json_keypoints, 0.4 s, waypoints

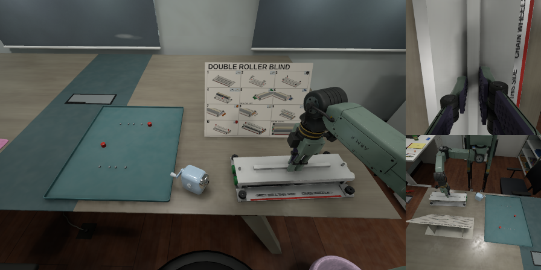R 637 -286 824, 0 -2 -100, -100 -8 0, 14. Base. Head 2 45. Camera 238 2 1346, 71 2 -70, 3 -100 0
{"arm": {"points": [637.4, -283.6, 944.3, 654.0, -285.1, 824.2, 620.3, -287.7, 824.4]}, "base": [0.0, 0.0, 0.000], "head": [0.031, 0.780]}

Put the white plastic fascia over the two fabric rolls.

{"arm": {"points": [637.3, -282.2, 940.7, 647.3, -285.6, 820.7, 627.1, -287.2, 820.8]}, "base": [0.2, -0.1, 0.000], "head": [0.033, 0.781]}
